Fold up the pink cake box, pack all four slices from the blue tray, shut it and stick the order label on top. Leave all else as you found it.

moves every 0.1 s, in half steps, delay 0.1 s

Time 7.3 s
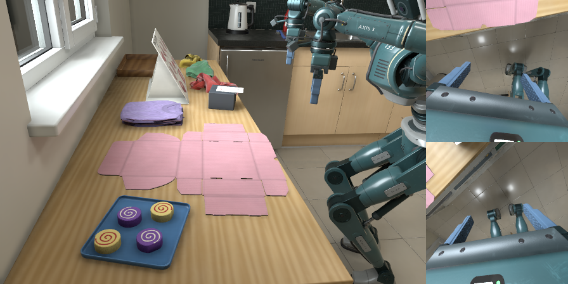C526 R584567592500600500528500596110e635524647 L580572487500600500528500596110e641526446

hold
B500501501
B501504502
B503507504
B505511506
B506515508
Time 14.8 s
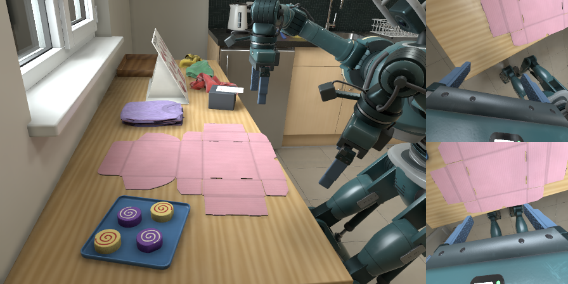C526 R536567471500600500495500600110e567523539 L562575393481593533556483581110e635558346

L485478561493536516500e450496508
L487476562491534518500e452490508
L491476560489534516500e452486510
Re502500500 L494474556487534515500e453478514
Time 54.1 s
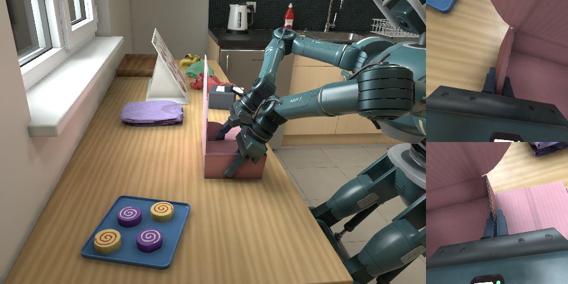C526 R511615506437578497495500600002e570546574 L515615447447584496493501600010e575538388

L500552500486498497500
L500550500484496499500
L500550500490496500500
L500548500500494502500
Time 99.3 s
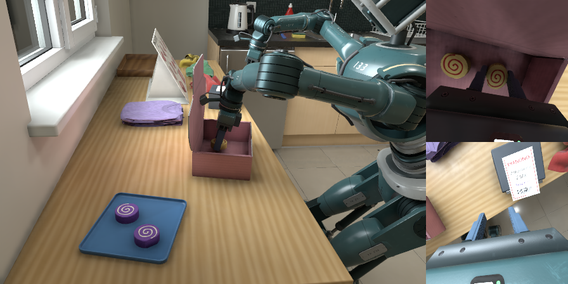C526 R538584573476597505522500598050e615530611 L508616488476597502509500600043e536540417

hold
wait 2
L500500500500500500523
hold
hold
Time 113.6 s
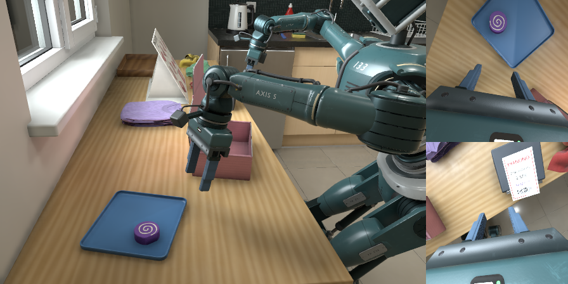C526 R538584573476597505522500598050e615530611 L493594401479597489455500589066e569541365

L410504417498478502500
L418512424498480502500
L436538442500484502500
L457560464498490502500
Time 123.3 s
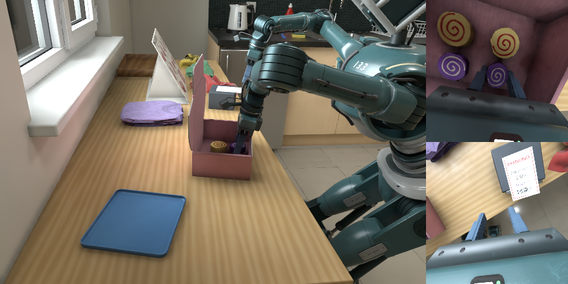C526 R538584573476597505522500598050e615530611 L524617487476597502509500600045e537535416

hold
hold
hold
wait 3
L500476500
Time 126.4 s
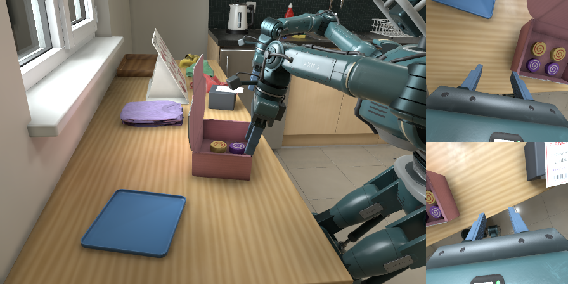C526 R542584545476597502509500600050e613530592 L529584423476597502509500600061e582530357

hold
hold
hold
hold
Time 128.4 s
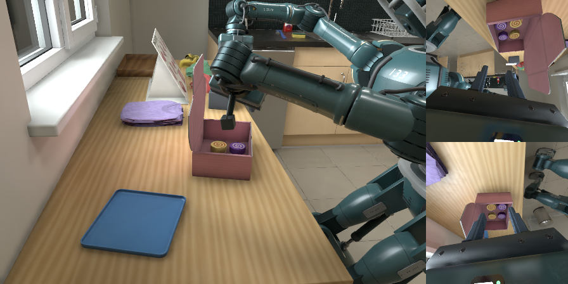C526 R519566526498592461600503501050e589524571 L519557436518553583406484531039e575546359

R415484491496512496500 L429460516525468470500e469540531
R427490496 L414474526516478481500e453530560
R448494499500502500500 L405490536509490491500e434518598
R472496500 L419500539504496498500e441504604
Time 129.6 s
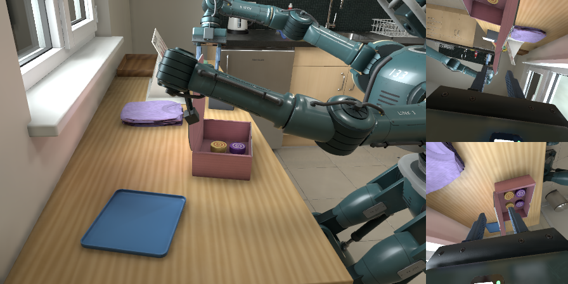C526 R500563524496591458600500491050e576528553 L492550446508534594400500509039e559552385

R499530486 L503514540
R498540482 L504518550
R498542482 L504516546
R498538482 L504510528
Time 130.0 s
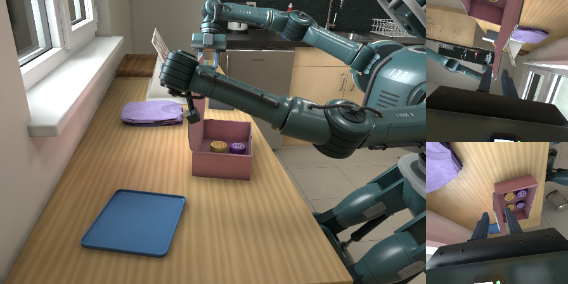C526 R500569521497591458600500491027e576530555 L492553454508534594400500509021e559555386

R499534484
R499520490
hold
hold
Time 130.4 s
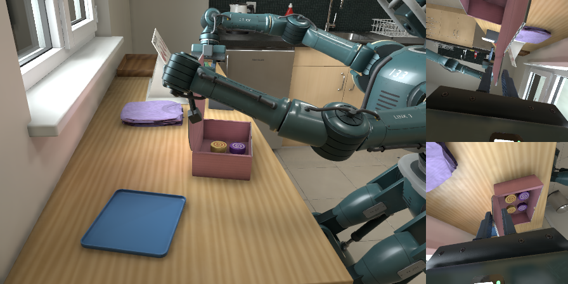C526 R500575518496591458600500491022e575532555 L493554456508534594400500509021e559555386

hold
hold
hold
R500498502
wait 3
R500500500500500500494 L500500500500500500494
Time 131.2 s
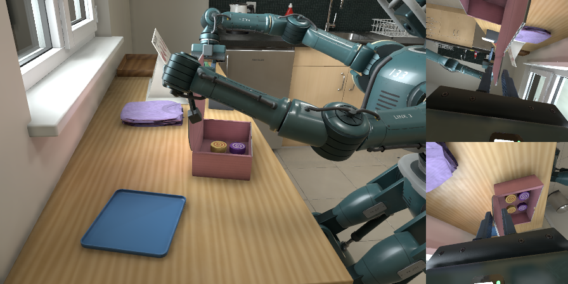C526 R500575518496591458600500491022e575532556 L493554456508534594400500509021e559555386

hold
R500500500500500500494
R500500500500500500494 L500500500500500500494
hold
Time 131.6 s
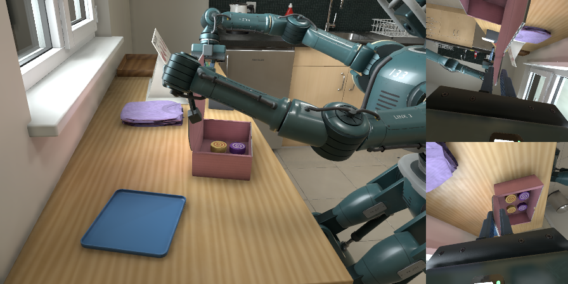C526 R500575518496591458600500491010e575532556 L493554456508534594400500509011e559555386

R500500498500500500497 L500500500500500500497
hold
R500500500500500500497 L500500500500500500497
hold
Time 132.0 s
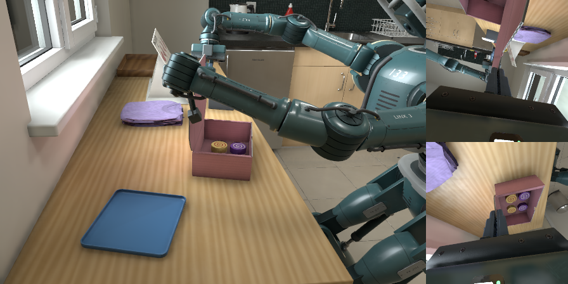C526 R499575518496591458600500491003e575532556 L493554456508534594400500509002e559555386

hold
R500500500500500500504 L498500502500500500504
hold
hold
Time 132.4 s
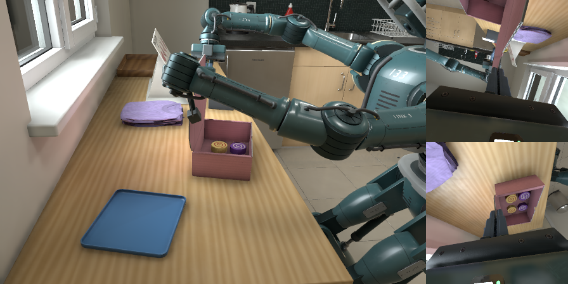C526 R499575518496591458600500491003e575532556 L493554456509534594400500509002e558555387

L500500500
L504500500501498510500
L508500499507498530500
L514502499510500547500
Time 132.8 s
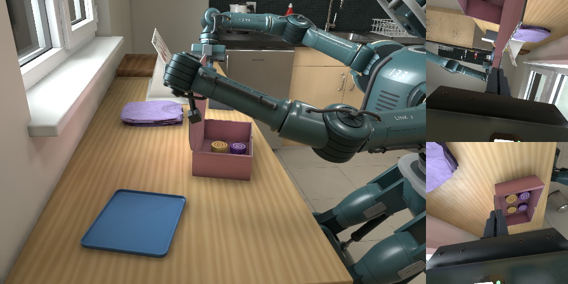C526 R499575518496591458600500491003e575532556 L493554456506534594401494509002e559555385

L516504499513500557500e527538443
L518506498514502567500
L520512496515504575500
L518516496515506583504
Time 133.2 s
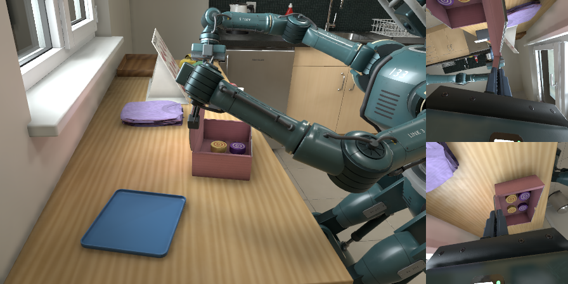C526 R499575518496591458600501491003e575531556 L497555456494525597414450508003e564563374

L516520497516506589500
L512524497514508591500e522564494
L508528497512510591500e515558507
L504528500510510587500
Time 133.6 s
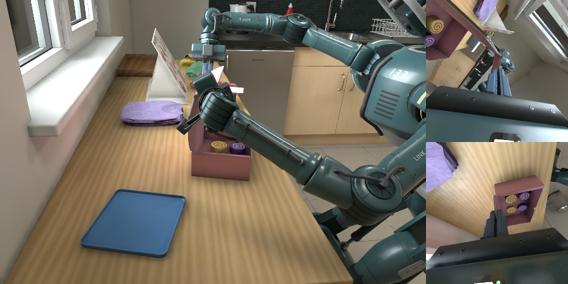C526 R500575518496591458600500491003e575532556 L501559456490506599471404503003e571580370

L502528500507510584500
L498526500505510580500
L496522500504510574500
L496518500502508564500
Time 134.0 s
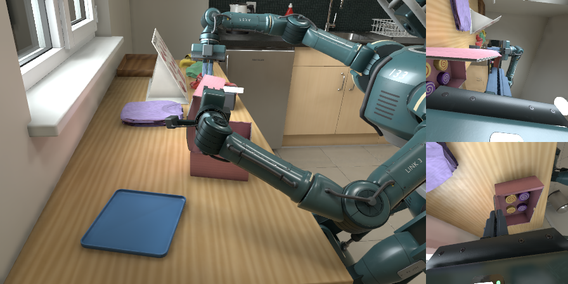C526 R499575518496591458600500491003e575532556 L501565456497496600529404497003e571589377

L494516501501506556500e488500523
L496510500499504540500
L498504500
L500502500499502506500
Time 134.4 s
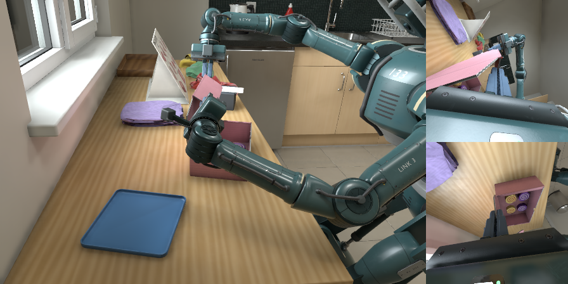C526 R499575518496591458600500491003e575531556 L500567456501495600555417495003e569589380

hold
hold
hold
R500500500500500498490 L500500500500500500537
hold
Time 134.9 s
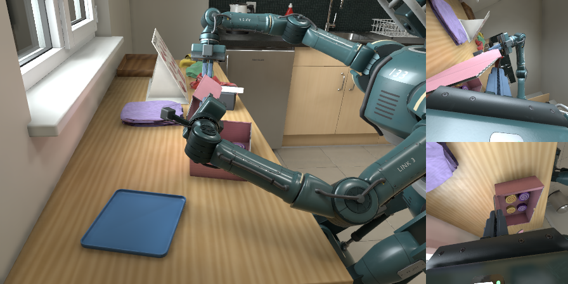C526 R499575518496591458600500491003e575532556 L500567456502495600555417495003e569589381

hold
hold
hold
L502502500
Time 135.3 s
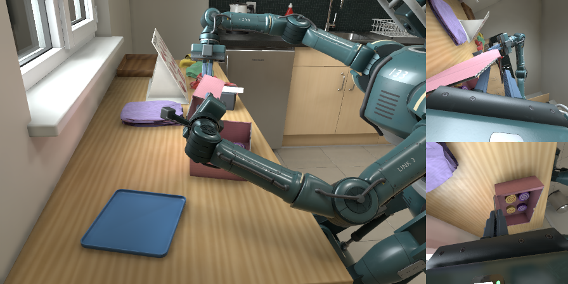C526 R499575518496591458600500491002e575532555 L500567456502495600556417495038e569589381

hold
hold
L500502476497500494500
L502500434499500484500
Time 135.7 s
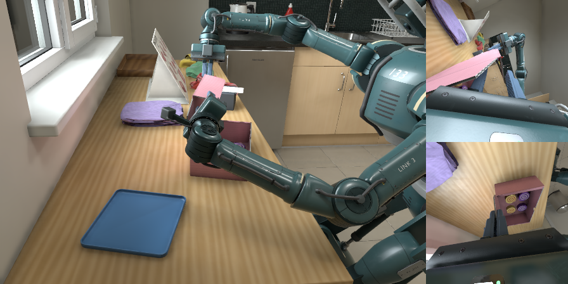C526 R499575518496591458600500491002e575532556 L500567456502495600555417495040e569589381

L503498423497500486500
L507496459490506501500
L511492491478514520500
L516492497465522533500
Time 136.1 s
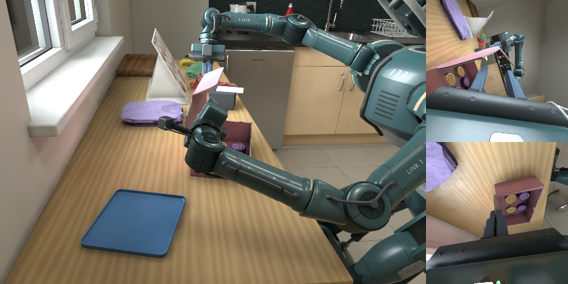C526 R499575518497590458600500491002e575532555 L501567444503499600550413498039e571587375

L517490490457528542500
L517492484454530546500
L512492481452530548500
L506492477452532548500
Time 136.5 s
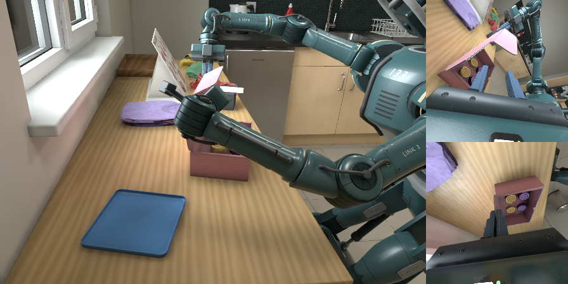C526 R499575518497590457600500491002e575532555 L504565442517532593574433509039e564573377

L502490472452532548500
L497488468452530548500
L491484467452530548500e495434512
L483484469454530546500e497436514
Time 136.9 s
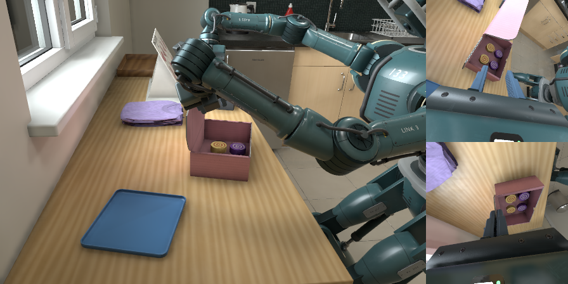C526 R499575518497590458600500491002e575532555 L504563435518569570595468507039e561558381

L470490477461524539500e496444520
L451502492472518528500
L444512507483510517500
L451518516493504509500
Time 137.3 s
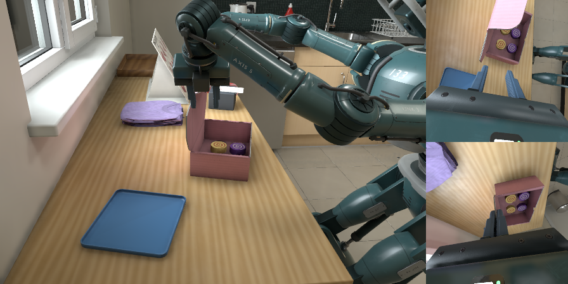C526 R499575518497590458600500491002e575532555 L496561431505590544600498492039e558544391

L469522517
L487528517
L497536516
L502542518
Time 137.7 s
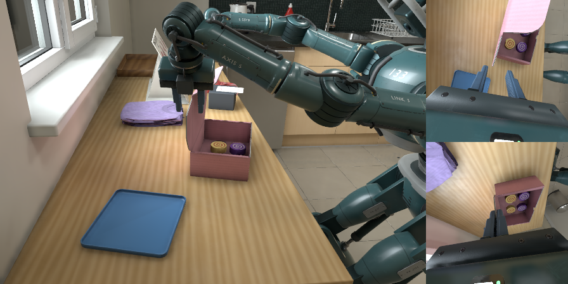C526 R499575518497590458600500491002e575532555 L491566434504591542600500491039e557545395

L502542520
L502538518
L501526512
L501512506
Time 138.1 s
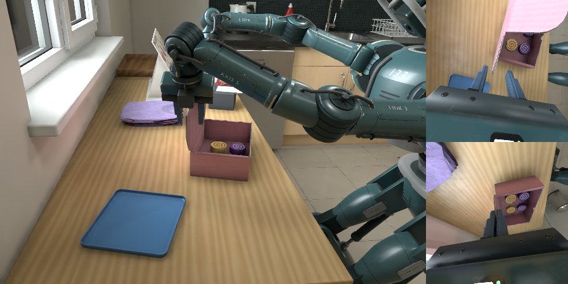C526 R499575518497590457600500491002e575532555 L491574438503591542600500491039e557550394

hold
hold
hold
L500500498500500500460
hold
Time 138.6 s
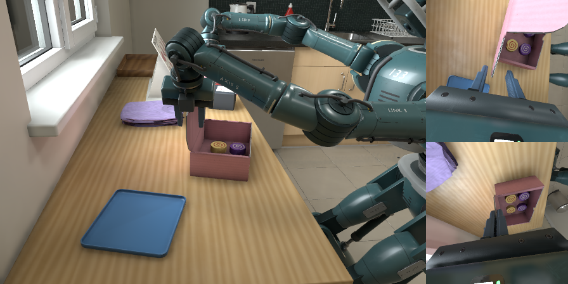C526 R499575518497590457600500491002e575532555 L491575439503591542600500491039e557552394

hold
hold
hold
hold
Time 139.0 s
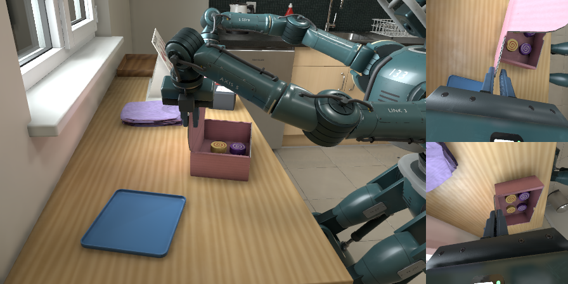C526 R499575518497590458600500491002e575532555 L491575438503591542600500491004e557552394

hold
hold
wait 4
R504500500500508500500 L504498502500490498500
R512500499500526500500e527474534 L512498501500474498500
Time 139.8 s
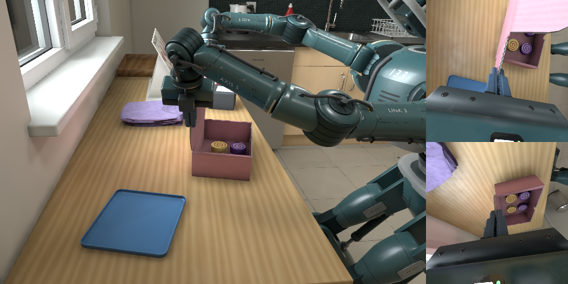C526 R500575518496590458599500489002e576531556 L491575438502591542600500494002e557552393

R520500494500544500500 L520498502500458500500
R523500492502554500500 L524498504500446500500
R525500488502562500500 L527498508500436498500
R525500484500570500500 L529498514500430498500e520508454
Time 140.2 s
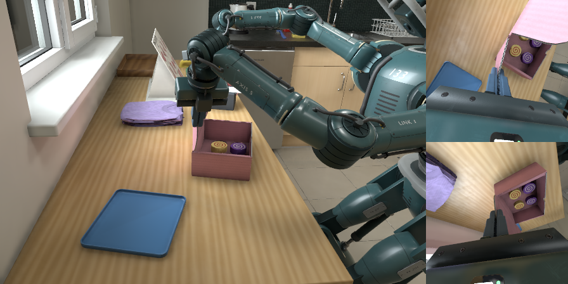C526 R504575517482590461590500457002e583525564 L495575439488591540596501527002e560557383

R524498478500576500500e537452505 L530500518500424498500
R524498472500580500500e527442482 L530500521502422496500
R518498470500578500500e515444465 L524500526502422496500
R513498469500576500500e501464460 L521502528500424496500
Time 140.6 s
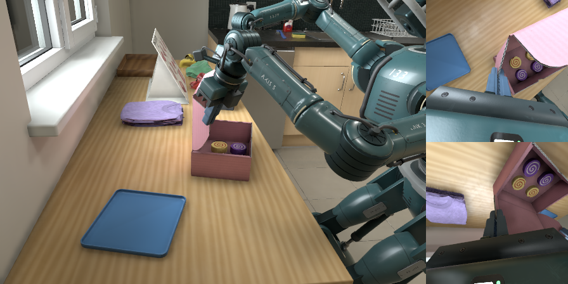C526 R509575512464591478552499415002e591514566 L501575442467590528566501575002e564558375

R507500469500572500500e487486463 L515502531500428496500
R503500470500566500500e476496460 L511502529502434496500
R502500472500558504500e478498460 L508502525502442500500
R502500476501550508500e483498465 L510504521502452504500
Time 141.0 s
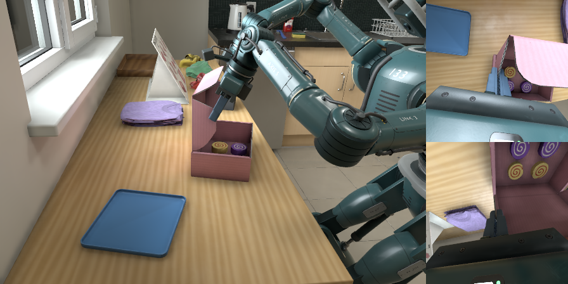C526 R511575506457591501497500400002e588509555 L505575449457590505513501599002e560555384

R509506483499534516500e494494480 L513508513503466512500
R519512490500516526500e508492505 L522514504504484524500e507524483
R528520496503504536500e514498521 L530520499505496534500
R532526497504500542500e506512526 L534526497505500540500
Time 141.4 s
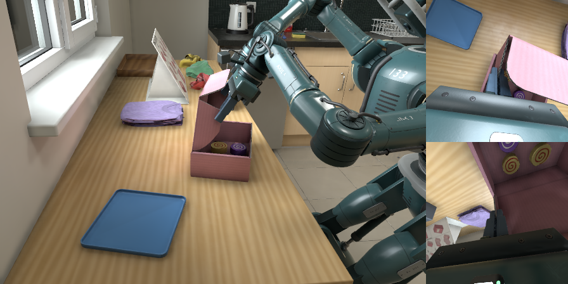C526 R514577503445583509481499402002e589508553 L508577451444583500498499600002e560557384

R532532497504500544500e490528525 L532532497504500544500
R530534497504502546500e479532510 L530534497504500544500
R524532496503502540500e473528492 L526532498503500540500
R518528496503500534500e473524484 L520528498503500532500
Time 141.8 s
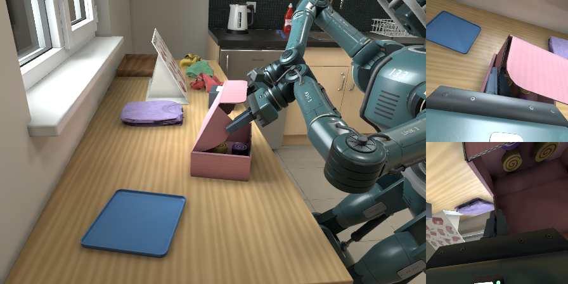C526 R522585503419557512482495402002e586513557 L516585450418557503499495600002e565567374

R512520499500500522500e479518486 L512518499502500522500
R504510500499500510500 L506508499
R500504500
hold
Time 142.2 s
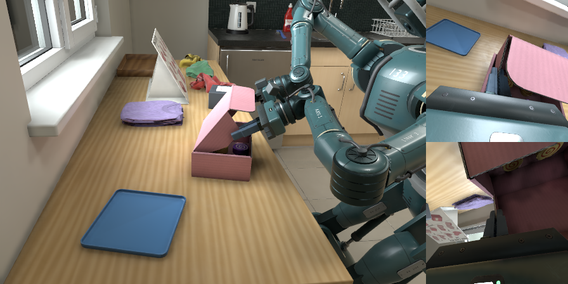C526 R523587502413549512483494402002e583515555 L517587450412548503500494600002e566569373

hold
hold
hold
L498498502
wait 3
R500502498500500500512
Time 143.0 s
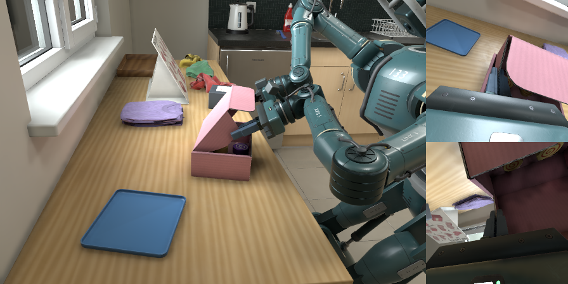C526 R523587502413549512483493402002e583516555 L517587450413548503500494600002e566569373

hold
hold
hold
R514492501
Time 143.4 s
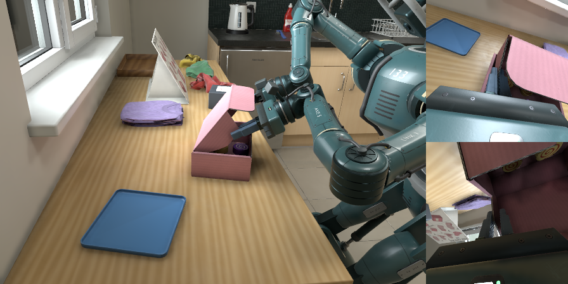C526 R523587502413549512483493402015e583516555 L517587450413549503500494600002e566569373

R538480503
R549474514498492496500
R545478532495480486500e566500593 L500502500
R534488549492472479500e588534633 L502506502501500506500
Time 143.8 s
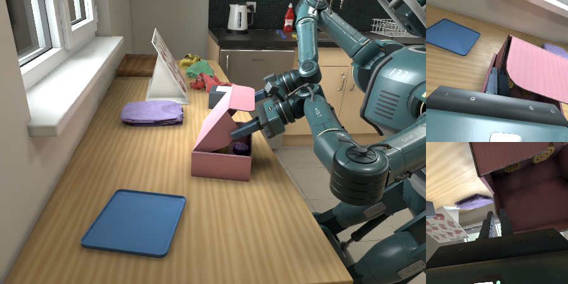C526 R532583506415553505489493401014e591514566 L517587450413549503500494600002e566569373

R523494558490466475500e607566645 L504512502501500512500
R502500548488468475500e590570611 L506518499502500518500
R476506526484476479500e547554558 L508520499502498520500
R451514512482482477500e510540525 L508522497502498522500
